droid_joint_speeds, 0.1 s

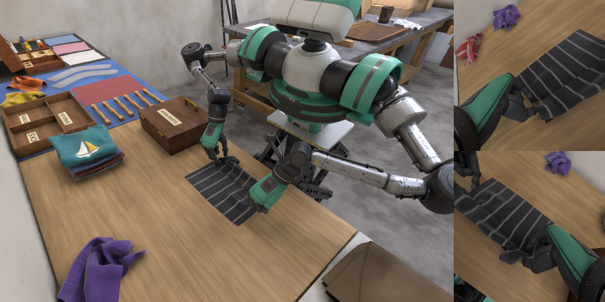R joints 73 69 -83 143 54 -69 74, 335 -116 32, -28 17 -94, 95 14 -26, 11, tips 15 29 124, 15 65 126, 6 44 74, -10 40 66, -22 39 59. L joints 51 63 -60 135 52 -71 62, 382 115 27, -24 -18 -95, -96 18 21, 10, tips 15 -29 125, 15 -64 125, 6 -43 74, -10 -40 66, -21 -39 60. Torso joints 225. Base. Camera 798 430 641, -52 -58 -63, -75 66 0

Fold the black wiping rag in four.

[0.07, 0.12, 0.07, 0.03, 0.17, 0.01, -0.11, 0.84, 0.000, 0.000, 0.000, 0.000, 0.000, 0.000, 0.000, 0.000, 0.000, 0.000, 0.000, 0.000, 0.000, 0.000, 0.000, 0.22, 0.17, -0.13, 0.05, 0.16, 0.09, 0.00, 0.85, 0.000, 0.000, 0.000, 0.003, -0.010, 0.000, 0.000, 0.000, 0.000, 0.000, 0.000, 0.000, 0.000, 0.000, 0.000, 0.001, 0.000, 0.000, 0.00]
